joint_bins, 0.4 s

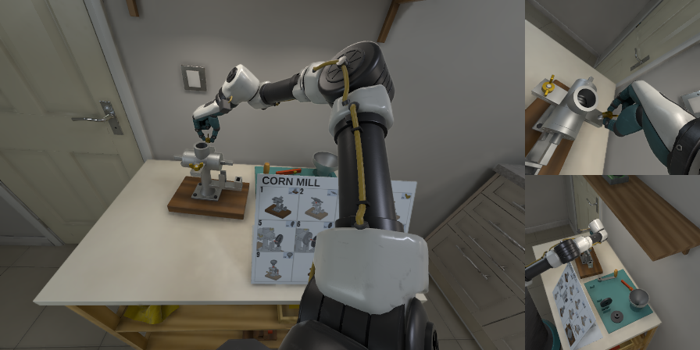R joints -28 130 74 -3 39 107, 591 -427 236, 13 -6 -99, 85 52 8, 6, tips 16 30 124, 17 57 125, 7 45 63, -10 43 56, -22 42 50. Torso joints 260. Base. Head -52 34. Camera 101 -75 549, 45 -65 -62, -78 -62 8

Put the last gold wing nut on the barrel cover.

125 130 129 122 124 135 0 128 128 128 128 128 128 128 128 128 128 128 128 128 128 128 128 128 128 128 128 128
